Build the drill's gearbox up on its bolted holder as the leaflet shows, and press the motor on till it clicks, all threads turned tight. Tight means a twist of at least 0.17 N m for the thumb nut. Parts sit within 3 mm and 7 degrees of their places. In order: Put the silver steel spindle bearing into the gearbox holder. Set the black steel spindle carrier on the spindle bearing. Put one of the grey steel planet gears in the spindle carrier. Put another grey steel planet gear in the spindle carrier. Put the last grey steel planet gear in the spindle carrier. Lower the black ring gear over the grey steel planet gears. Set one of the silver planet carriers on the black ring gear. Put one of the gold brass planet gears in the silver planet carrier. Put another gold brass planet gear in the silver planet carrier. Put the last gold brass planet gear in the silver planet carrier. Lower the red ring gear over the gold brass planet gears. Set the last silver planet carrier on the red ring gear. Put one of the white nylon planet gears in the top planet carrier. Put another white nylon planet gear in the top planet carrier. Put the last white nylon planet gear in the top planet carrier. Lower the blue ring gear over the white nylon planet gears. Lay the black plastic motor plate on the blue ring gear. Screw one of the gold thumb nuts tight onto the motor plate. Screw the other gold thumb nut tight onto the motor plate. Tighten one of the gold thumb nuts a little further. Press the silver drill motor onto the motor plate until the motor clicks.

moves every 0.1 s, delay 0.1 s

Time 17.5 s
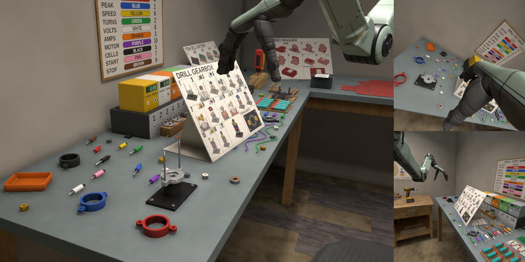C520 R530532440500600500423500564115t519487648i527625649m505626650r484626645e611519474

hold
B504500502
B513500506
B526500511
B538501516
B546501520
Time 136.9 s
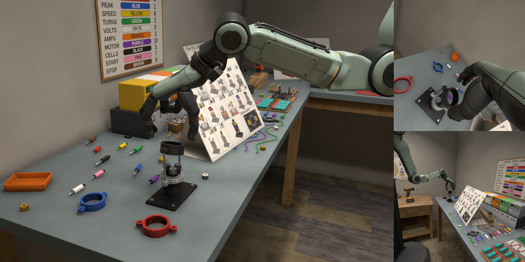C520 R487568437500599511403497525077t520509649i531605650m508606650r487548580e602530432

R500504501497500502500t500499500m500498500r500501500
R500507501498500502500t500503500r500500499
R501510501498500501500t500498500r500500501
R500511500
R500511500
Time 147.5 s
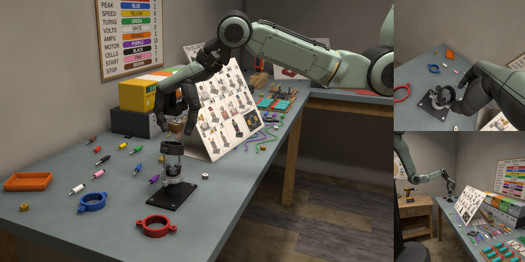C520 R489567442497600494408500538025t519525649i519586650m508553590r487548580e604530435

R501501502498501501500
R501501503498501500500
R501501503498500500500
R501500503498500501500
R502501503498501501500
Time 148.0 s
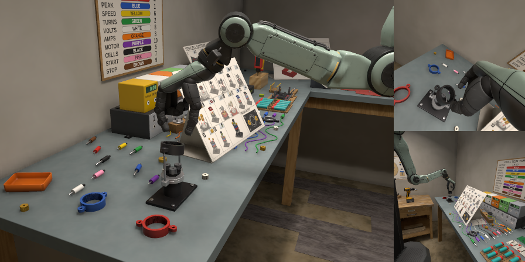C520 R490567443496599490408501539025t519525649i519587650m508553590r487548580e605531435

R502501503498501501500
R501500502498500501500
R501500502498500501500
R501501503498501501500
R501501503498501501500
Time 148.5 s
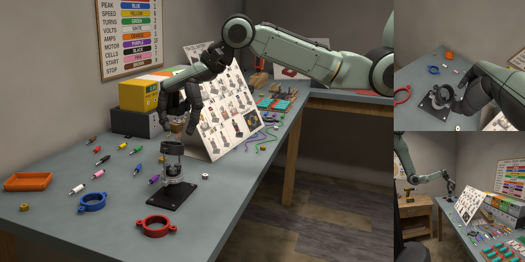C520 R490567445494599486408500540025t519525649i519587650m508553590r487548580e606531436

R502500503
R502501503498500501500
R501501502498501501500
R501502502498501501500
R501504502
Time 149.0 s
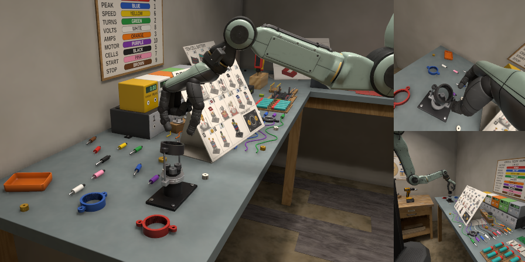C520 R491568446492598483409500541025t519525649i519587650m508553590r487548580e608531437

R501505502499500500500
R501506501
R500506501
R500506500
R500506500
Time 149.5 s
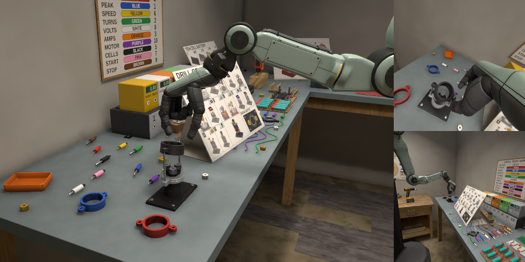C520 R491571447492598481409501541025t519525649i519587650m508553590r487548580e609532437

R500507500
R500506500
R501506500
R500505500
hold
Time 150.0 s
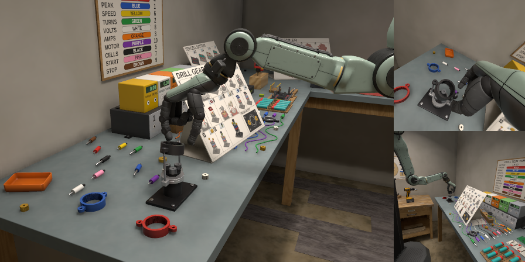C520 R491575447492598481409501541025t519525649i519587650m508553590r487548580e609532437

R500500500
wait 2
R500503500t500504500i500497500
R500507500500500501500t500506499r500500499
R500509499t501518496i502485497m500500497r500500497
R500508499t500501500i500499500m501500500r500500499
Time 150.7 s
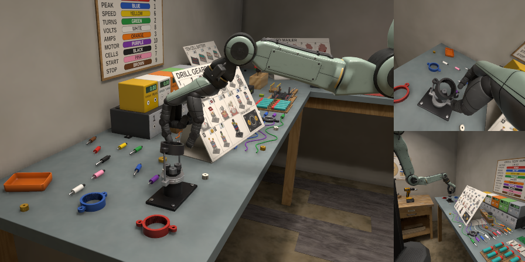C520 R491577446491598481409500541019t519530648i520584650m508552590r487548580e610532437

R501507500t501506499i501494499m500500499
R501507500t500492502i499506502m500500502r500500502
R500505500
hold
Ri500501500
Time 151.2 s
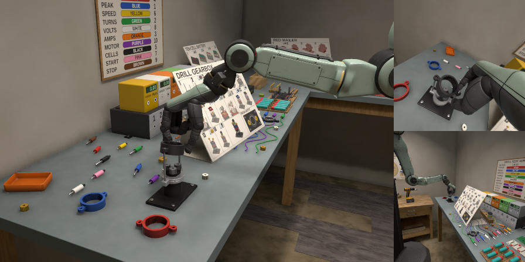C520 R491580446491598481409500541017t520531649i520583650m508552590r487548580e611532436

hold
Rt500503500i500497500
Rt500506500i500495500
Ri500495500
Rt500505500i501494500
Rt500504500i501494500
Rt500504500i501494500
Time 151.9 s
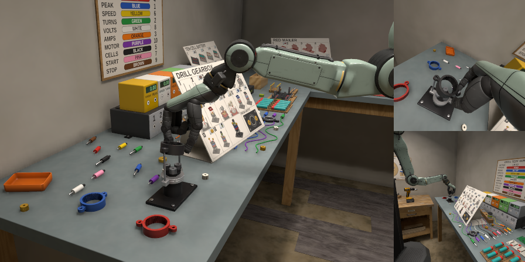C520 R491580446491598481409500541010t520535649i521578650m508552590r487549580e611532436

Rt499504500i500494500
Rt499504500i500494500
Rt500505500i500499500
Rt500501499i500497499
Rt502514495i503484494m500500498r500500498
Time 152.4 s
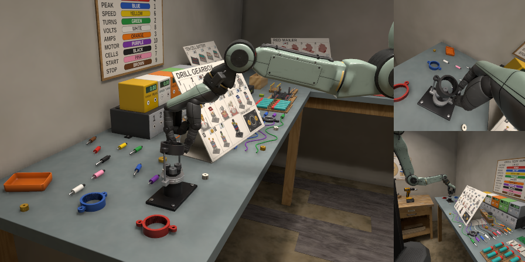C520 R491580446491598481409500541002t519541649i521572651m508552590r487549580e610532437

Rt503528489i506469487m500499496r500500496
Rt505538482i508460479
Rt505534485i507464482m500500496r500500496
Rt507532485i507465482m500500496r500500497
R499490496t509526487i506468482m500500496r500500497
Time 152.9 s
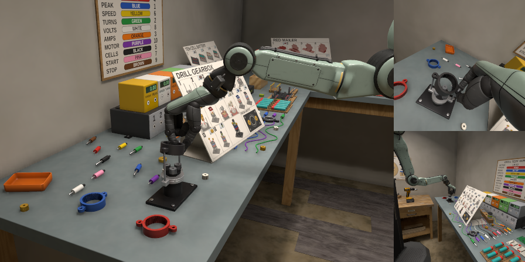C520 R491582448492598482409500542000t513559642i523562648m508552585r487549575e611532437

R501489493t510517492i506469483m500500496r500501497
R502489493r500501497
R502488493i506468482m500500497r500501497
R503489494m500500497r500501497
R504489494i507467481r500501497
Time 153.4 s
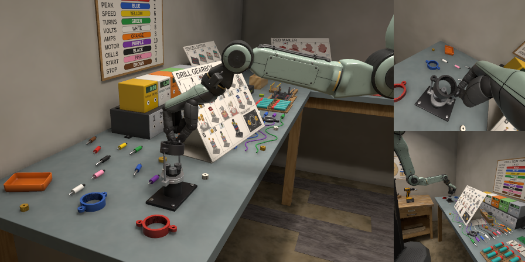C520 R490581448492598482409500542000t514564640i523562649m508554582r487550570e610532437

Rt510515493i507467481m500500497r500501498
R507500497m500500497r500501498
Rm500500497
hold
Ri506468482m500500498
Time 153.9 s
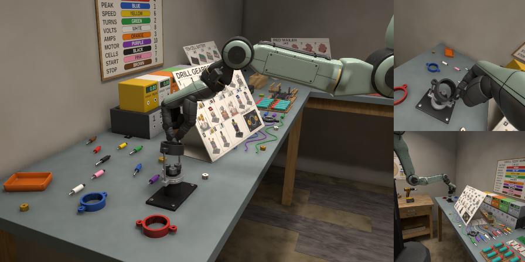C520 R489578447490598481409499542000t512565640i523560648m508556580r486551567e610532437

R505499500t510505498i504478489m500498500r500499503
R501498504t507487505i500498498m500497506r500499506
R500493506t503474507i498515502m500498506r500496509
R500486506t503474507i498518504m500496507r500497509
R499478505t504477506m500499505r500499507
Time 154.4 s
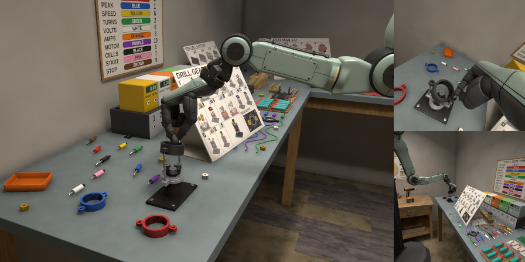C520 R489576449491598481409500541000t511552643i523564648m508554585r487548574e608531437

R499475504500502500500t505490502m500500503
R500482502500507499500i500502500m500501502
R500491500500512497500t504499501m500500501
R500497499500515496500
R500499498500516497500i499501500
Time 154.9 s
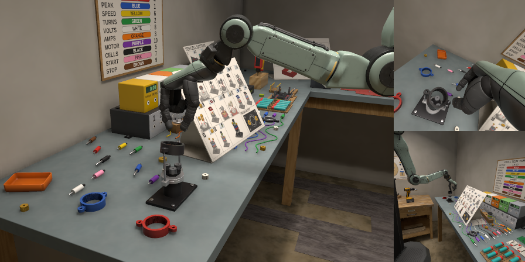C520 R489567450491598482415502553010t518535648i522577651m508553589r487548580e606531437

R501501498501516497500
R501501498501516496500t500501500
R500501498500516496500
R500501498499515496500
R501501498499515496500
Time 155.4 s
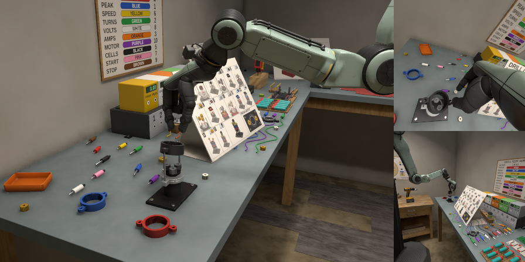C520 R489568449492599485436507577009t519536648i521577651m508553589r487548580e601529435

R501501498499516496500
R500500499499516497500
R500501498499516497500t501500500
R501501498499516496500
R501501499498516496500
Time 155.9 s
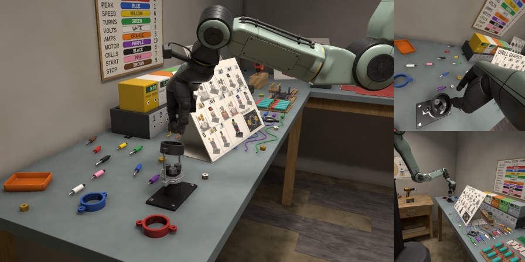C520 R490568448494599485467512594009t519536648i521577651m508553590r487548580e592526432

R500500499498516497500
R500501498498515497500
R501501498498515497500
R501500499498516497500
R501501499497516497500
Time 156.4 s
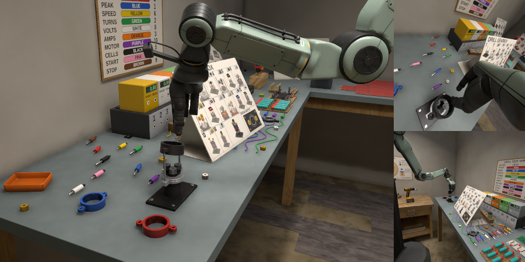C520 R490569447494598483494517598009t520536648i521577651m508553590r487548580e585523431

R501501499497516498500
R501501499497516498500
R501501499497516498500
R501500499497515498500
R501500499497514498500
